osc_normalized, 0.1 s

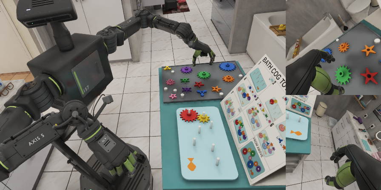R 411 -267 182, -1 0 -100, 99 -13 -1, 45, tips 15 17 124, 24 76 125, 7 77 125, -10 40 66, -22 39 59. L 452 481 104, -1 0 -100, -86 -51 1, 78, tips 15 -2 125, 23 -93 126, 7 -97 125, -10 -40 66, -21 -39 59. Base. Camera 685 -500 738, -43 64 -64, 88 46 -12

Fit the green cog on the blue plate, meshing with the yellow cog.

[0.000, 0.000, 0.000, 0.000, 0.000, 0.000, 0.06, 0.000, 0.000, 0.000, 0.000, 0.000, 0.000, 0.000, 0.000, 0.000, 0.000, 0.000, 0.000, 0.000, 0.000, 0.000, 0.012, 0.032, -0.085, 0.000, 0.003, 0.015, -0.35, 0.000, 0.012, -0.002, 0.000, 0.037, 0.000, 0.000, 0.035, 0.000, 0.000, 0.000, 0.000, 0.000, 0.000, 0.000, 0.000, 0.000, 0.000]
